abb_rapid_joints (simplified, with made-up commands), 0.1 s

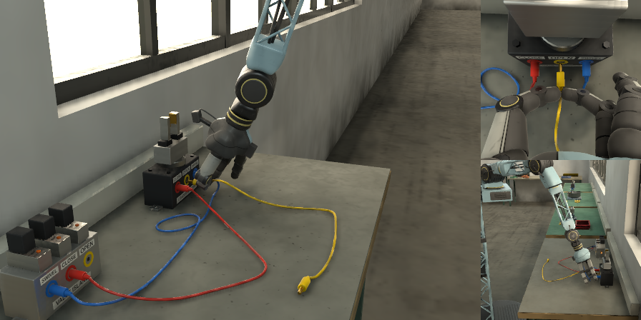R joints 59 76 9 86 -52 -7 106, 585 -602 49, 40 -20 -89, -39 -92 3, 0, tips 0 -12 158, 30 102 173, 0 10 160, -30 103 172. Torso joints 851. Camera 499 535 514, 1 -94 -34, -100 -1 0
MoveAbsJ [59.2,75.5,8.7,85.9,-51.6,-6.9,106.3], v10, fine, tool0;
g_MoveTo 0.0;
Set_thumb [0.0,-12.3,157.7];
Set_index [30.3,101.8,172.8];
Set_middle [0.0,10.2,159.8];
Set_ring [-30.3,102.7,172.3];
Set_torso [850.7];

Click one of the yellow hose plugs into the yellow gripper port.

MoveAbsJ [59.3,75.8,9.2,85.1,-51.8,-6.3,106.2], v40, fine, tool0;
Set_thumb [0.0,-10.2,156.5];
Set_index [30.3,102.8,172.8];
Set_middle [0.0,6.3,157.6];
Set_ring [-30.3,102.6,172.4];
